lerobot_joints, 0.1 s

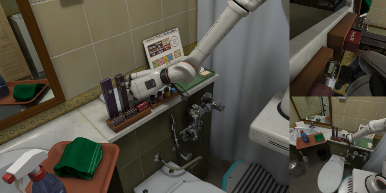R joints -34 20 123 15 -38 -68, 662 340 37, 89 -15 -44, 16 99 0, 22, tips 21 36 176, 22 97 178, 9 62 105, -14 57 94, -30 55 85. Torso joints 390. Base. Camera -34 878 577, 63 -55 -55, -71 -69 -12
{"j1.pos": -33.9, "j2.pos": 19.9, "j3.pos": 123.1, "j4.pos": 15.4, "j5.pos": -37.8, "j6.pos": -67.7, "grip.pos": 16, "thumb_x.pos": 21.4, "thumb_y.pos": 36.0, "thumb_z.pos": 176.3, "index_x.pos": 21.6, "index_y.pos": 97.2, "index_z.pos": 178.3, "middle_x.pos": 9.0, "middle_y.pos": 61.8, "middle_z.pos": 105.3, "ring_x.pos": -13.9, "ring_y.pos": 57.2, "ring_z.pos": 93.7, "little_x.pos": -30.0, "little_y.pos": 55.4, "little_z.pos": 84.6, "t1.pos": 389.7, "forward.pos": 0.0, "left.pos": 0.0, "turn_left.pos": 0.0}

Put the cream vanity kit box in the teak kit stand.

{"j1.pos": -33.9, "j2.pos": 19.9, "j3.pos": 123.1, "j4.pos": 15.4, "j5.pos": -37.5, "j6.pos": -67.9, "grip.pos": 13, "thumb_x.pos": 21.4, "thumb_y.pos": 40.0, "thumb_z.pos": 176.3, "index_x.pos": 21.6, "index_y.pos": 91.2, "index_z.pos": 177.3, "middle_x.pos": 8.9, "middle_y.pos": 62.0, "middle_z.pos": 105.7, "ring_x.pos": -13.9, "ring_y.pos": 57.3, "ring_z.pos": 93.6, "little_x.pos": -29.6, "little_y.pos": 55.3, "little_z.pos": 84.7, "t1.pos": 389.7, "forward.pos": 0.1, "left.pos": 0.1, "turn_left.pos": 0.0}
